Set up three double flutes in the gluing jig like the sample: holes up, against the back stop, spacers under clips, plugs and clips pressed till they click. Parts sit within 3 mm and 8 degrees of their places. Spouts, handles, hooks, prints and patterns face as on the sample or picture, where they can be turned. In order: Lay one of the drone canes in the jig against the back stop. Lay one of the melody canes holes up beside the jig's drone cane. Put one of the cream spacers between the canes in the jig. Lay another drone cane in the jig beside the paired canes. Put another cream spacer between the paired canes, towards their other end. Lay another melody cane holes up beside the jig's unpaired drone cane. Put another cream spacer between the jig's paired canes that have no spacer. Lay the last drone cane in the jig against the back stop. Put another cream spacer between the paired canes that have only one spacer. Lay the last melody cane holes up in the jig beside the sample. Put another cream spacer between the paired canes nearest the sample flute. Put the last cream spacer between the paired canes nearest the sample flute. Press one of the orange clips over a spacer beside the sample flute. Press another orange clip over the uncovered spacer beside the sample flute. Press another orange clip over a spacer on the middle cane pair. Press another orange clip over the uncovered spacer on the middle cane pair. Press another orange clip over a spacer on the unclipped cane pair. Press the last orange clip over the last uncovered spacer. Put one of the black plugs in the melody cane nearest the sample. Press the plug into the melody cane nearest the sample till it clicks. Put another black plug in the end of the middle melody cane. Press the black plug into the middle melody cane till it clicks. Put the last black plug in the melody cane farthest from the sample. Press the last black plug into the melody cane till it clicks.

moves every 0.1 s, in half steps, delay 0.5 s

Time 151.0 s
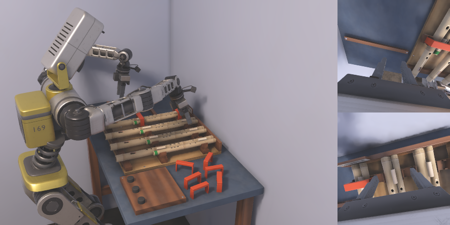C526 R520719684532594512535500406087e471660613 L436704718484598494536500407040e374644733

R528500398500528514500
R527502400500528514500
R530502399498526514500
R530502399499526512500
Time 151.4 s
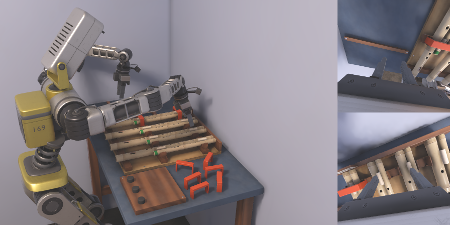C526 R523716673529595508523501403087e480655602 L436704718484598494536500407040e374644733

R527500400499526512500
R527502400500528514500
R527504402500528514500e505498436
R527510406498528514500e500502444
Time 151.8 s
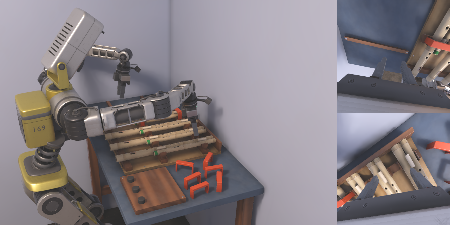C526 R529716651520598504502504400087e489653584 L436704718484598494536500407040e374644733

R524514414499526512500e501508454
R517520438501522510500e501508470
R508524463499516508500e500510486
R504518484500508504500
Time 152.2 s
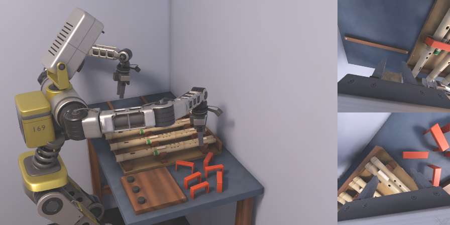C526 R535716629511599501482503402087e492652568 L436704718484598494536500407040e374644733

hold
hold
hold
hold
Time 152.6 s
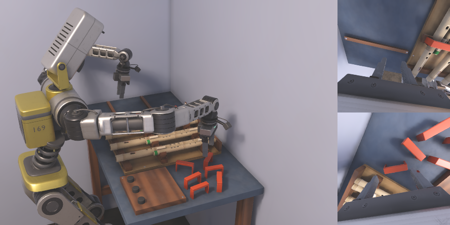C526 R540719612502600500464501407087e492653558 L436703718484598494536500407040e374644733

R500512500
R500524500
R500532500
R500534500500502500500
R500528500
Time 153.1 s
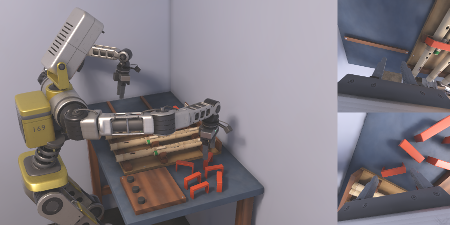C526 R540721610500600500460500408087e492655557 L436704718484598494536500407040e374644733

R500520500
hold
hold
hold
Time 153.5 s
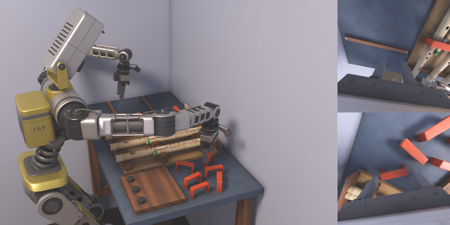C526 R540726610500600500460500408087e492657558 L436704718484598494536500407040e374644733

R500500502500500500475
hold
hold
hold
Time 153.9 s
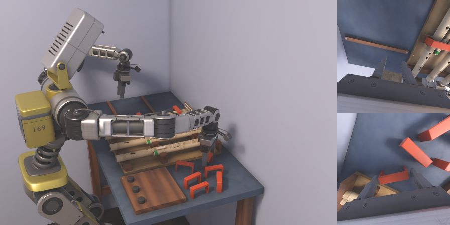C526 R540730610500600500460500409087e492659558 L436704718484598494536500407040e374644733

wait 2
R500492500
R500480500500498500500
R496460502500492500500
R491438507500486500500
R478426520500480500500
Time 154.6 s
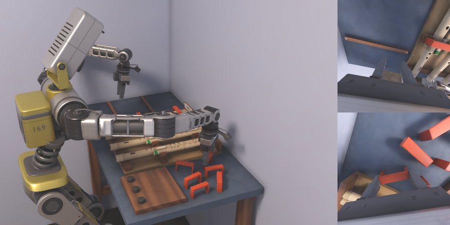C526 R540730610500600500460500409074e492659558 L436704718484598494536500407040e374644733

R458428535500476500500
R438442549500474500500
R427462558500474502500
R422480564500476502500
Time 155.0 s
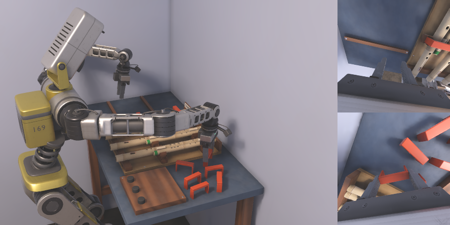C526 R540725610500600500462500408074e492657557 L436704718483598494536500407040e374644733

R422492568500478500500
R420496567500480500500
R420498567500480500500
R420500567500480502500
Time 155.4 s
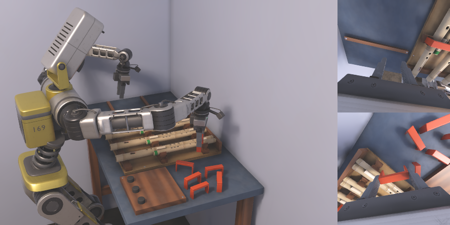C526 R532711617501600500478500402074e492649557 L436704718483598494536500407040e374644733

R420500567500480502500e492490553
R420502565500480500500
R420500565500478500500
R420502567500478500500
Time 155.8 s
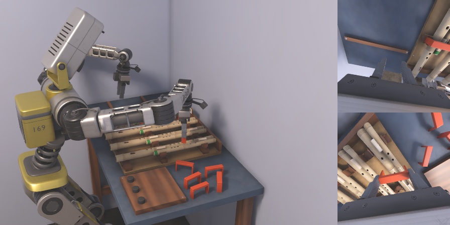C526 R513708633500600500497500400074e492647563 L436704718483598494536500407040e374644733

R420504567502480500500
R422506564502480500500
R429508558500480500500
R442514548500482500500
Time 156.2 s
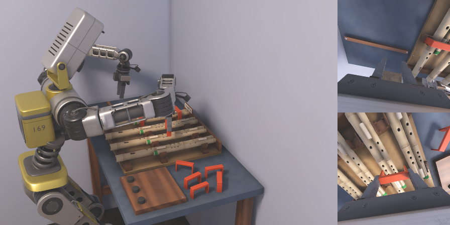C526 R495708647500600499512499401074e490645574 L436704718483598494536500407040e374644733

R462520530500486500500
R482518514502492502500
R493510505
R500502502500500500500
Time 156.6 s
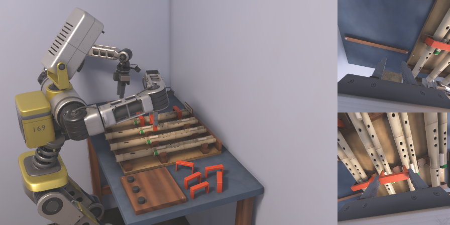C526 R480709660500600500525500403074e486646588 L436704718483598494536500407040e374644733

hold
hold
R500514498
R500528498500500498500
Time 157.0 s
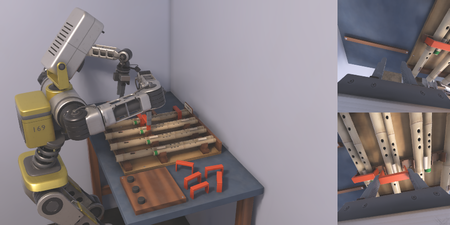C526 R471712667500600500536500407074e483648597 L436704718484598494536500407040e374644733

R500532500
R500528500
R502518500
R504508502
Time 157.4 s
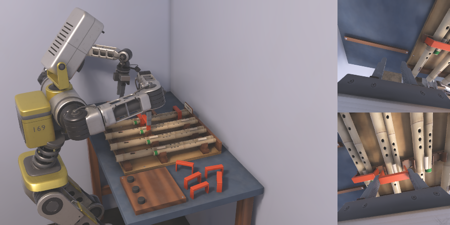C526 R472713667500600500535500407074e482648597 L436704718484598494536500407040e374644733

R504510500
R500512500
R500520500
R500528500
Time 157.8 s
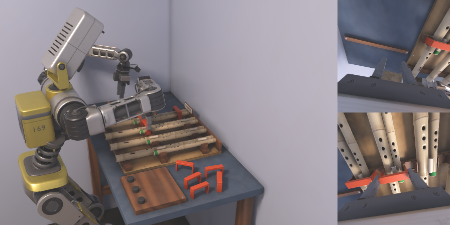C526 R472719667501600500536499407074e483651597 L436704718484598494536500407040e374644733

R500536500
R500538500
hold
R500536500
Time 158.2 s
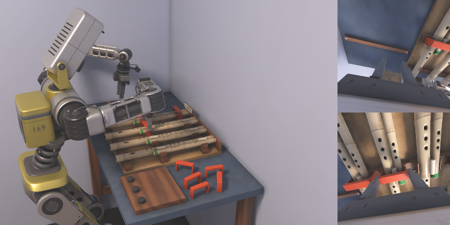C526 R472721667501600500535499407074e483652597 L436704718484598494536500407040e374644733

R500522500
R500508500
R500506500
hold
hold
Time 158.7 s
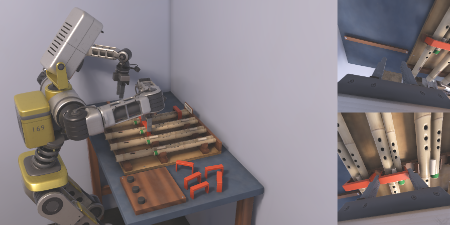C526 R472721667501600500535500407074e483653598 L436703718484598494536500407040e374644733

hold
R500500500
hold
hold
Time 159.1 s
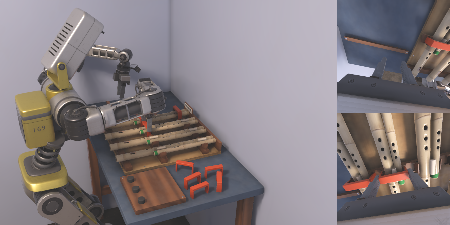C526 R472721667501600500536500407074e483653597 L436704718483598494536500407040e374644733

hold
R500500500500500500513
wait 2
R500490500
R500476500
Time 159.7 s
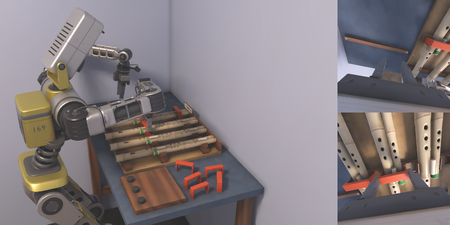C526 R472721667501600500536500407074e483653597 L436703718484598494536500407040e374644733

R507452491502492498500
R517432478505480494500
R534436452507474493500
R549456427509470493500
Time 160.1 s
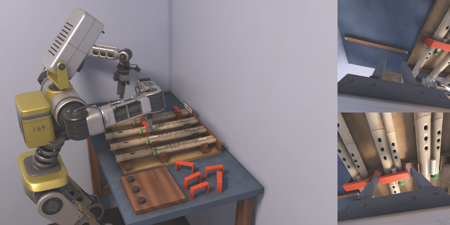C526 R472721667501600500535500406087e483653597 L436704718484598494536500407040e374644733

R558476412509470493500
R559488408509472493500
R559494408507474493500
R559498408507474493500
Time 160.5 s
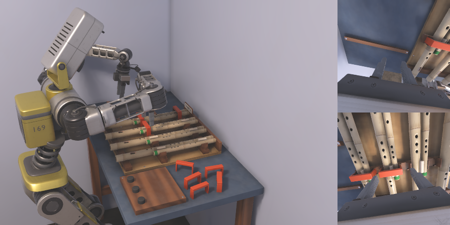C526 R474709664504600503544501410087e484647593 L436704718484598494536500407040e374644733

R559500408507474493500
R559502408507474493500
R559502408507474493500
R559504408507474493500e471514398
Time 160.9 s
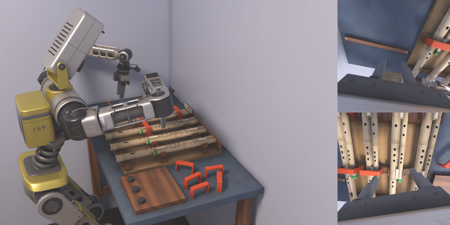C526 R486704645508599511562504422087e490644571 L436704718484598494536500407040e374644733

R559514410507472493500
R556526412507468493500
R547546425507468491500
R535562444509470491500
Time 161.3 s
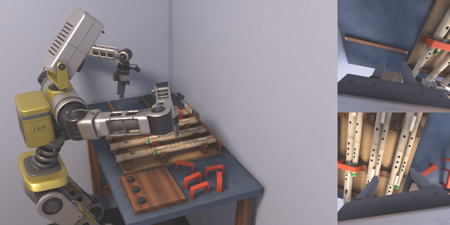C526 R499704625511598518577504436087e490647546 L436704718484598494536500407040e374644733

R520564468507476493500
R510552487505484494500
R502530498502490498500
hold
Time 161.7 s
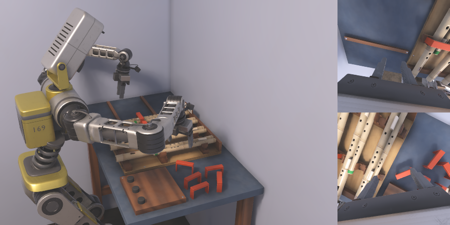C526 R511708606511596526589502454087e483652525 L436704718484598494536500407040e374644733

hold
hold
hold
R500512500
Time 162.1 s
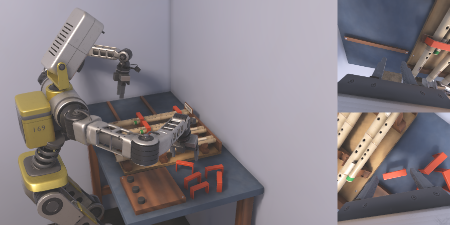C526 R515720600511594532595500468087e478658517 L436704718484598494536500407040e374644733

R500524500
R500532500
R500532500
R500528498
R500518500
R500508500
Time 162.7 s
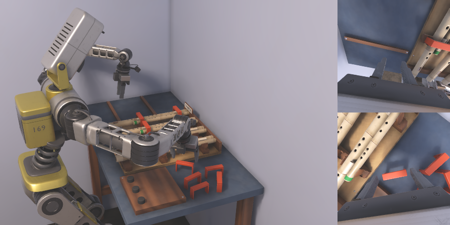C526 R515721600510594533595500470087e479658518 L436704718484598494536500407040e374644733

R500504500
hold
hold
R500498500500500500475
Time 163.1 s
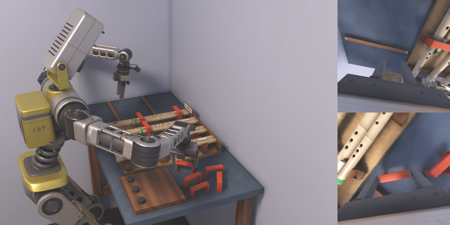C526 R515728600510594533595500470087e479661518 L436704718484598494536500407040e374644733

hold
hold
hold
hold
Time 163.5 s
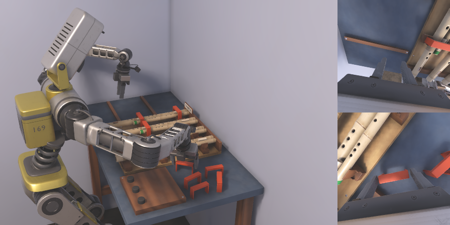C526 R515730600510594533595500470087e479661518 L436704718484598494536500407040e374644733

hold
R500498500
R500486500500502500500e502486500
R500468502500506500500e500482500
R501442512500514498500
R503424525498522500500
R504422553498528500500
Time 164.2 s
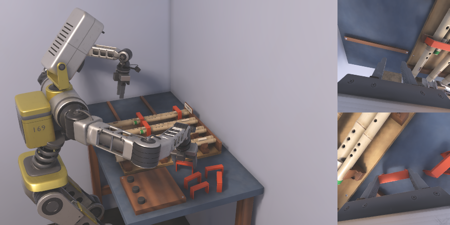C526 R515729600510594533595500470074e479661518 L436704718484598494536500407040e374644733

R505436579500534500500
R505458597500534500500
R504476607500530500500
R503490611500528500500e534484611
